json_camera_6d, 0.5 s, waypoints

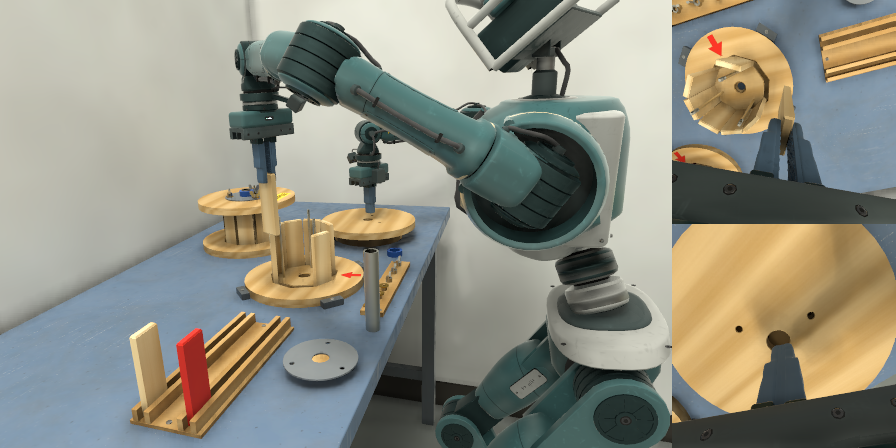R 95 -43 1374, 5 96 28, 73 -23 65, 0. L -130 -90 932, 5 96 28, -73 22 -65, 9. Base. Camera 424, -5 -96 -28
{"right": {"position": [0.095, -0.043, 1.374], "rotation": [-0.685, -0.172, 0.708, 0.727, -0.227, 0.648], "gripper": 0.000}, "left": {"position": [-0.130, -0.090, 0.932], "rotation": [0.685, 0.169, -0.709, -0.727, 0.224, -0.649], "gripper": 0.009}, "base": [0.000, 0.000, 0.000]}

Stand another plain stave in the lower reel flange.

{"right": {"position": [0.095, -0.043, 1.374], "rotation": [-0.685, -0.172, 0.708, 0.727, -0.226, 0.649], "gripper": 0.000}, "left": {"position": [-0.124, -0.063, 0.981], "rotation": [0.778, 0.143, -0.611, -0.626, 0.246, -0.740], "gripper": 0.000}, "base": [0.000, 0.000, 0.000]}
